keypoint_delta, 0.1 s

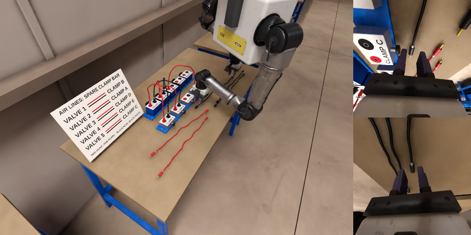R 431 830 1287, 6 99 9, -85 0 53, 26. L 150 830 969, -7 99 -8, 77 0 -64, 26. Base. Camera 885, 1 71 70, 100 -1 0

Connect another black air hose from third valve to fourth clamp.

R498500489498500500498500500 L494500491500500500500500500 B490495503
